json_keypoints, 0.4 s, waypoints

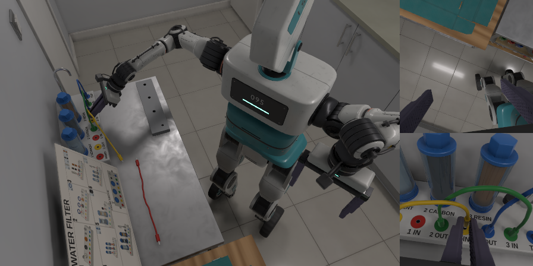R 399 -624 927, 61 -36 -70, -51 -86 0, 11. L 325 297 1228, 0 0 -100, 0 -100 0, 128. Base. Camera 770 267 1962, -46 -36 -81, -63 78 0
{"right": {"points": [326.1, -580.5, 1011.7, 407.4, -610.4, 927.1, 391.4, -637.2, 927.0]}, "left": {"points": [325.0, 296.7, 1348.5, 325.1, 222.7, 1228.5, 325.1, 370.7, 1228.5]}, "base": [0.0, 0.0, 0.000]}

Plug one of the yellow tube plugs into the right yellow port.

{"right": {"points": [327.3, -579.6, 998.2, 405.2, -614.4, 913.2, 395.1, -631.6, 913.4]}, "left": {"points": [325.3, 296.6, 1348.3, 325.3, 222.6, 1228.3, 325.3, 370.6, 1228.3]}}
